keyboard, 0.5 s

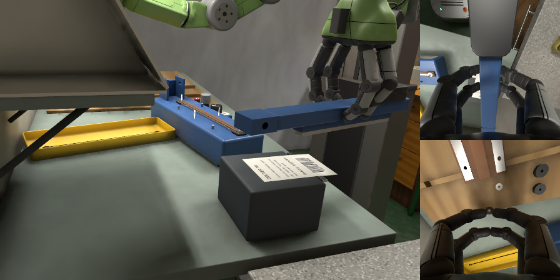R -251 226 992, 0 100 -7, 99 1 11, 8, tips 18 -12 131, 18 12 131, -18 6 130, -18 -6 130. L 202 131 518, 0 100 0, 52 0 -86, 29, tips 18 22 146, 18 -23 146, -18 -23 146, -18 22 146. Base. Camera 292, 2 35 94, 100 -5 0

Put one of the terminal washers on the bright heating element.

R> d83 r62 s58 q10 x8 L> x15
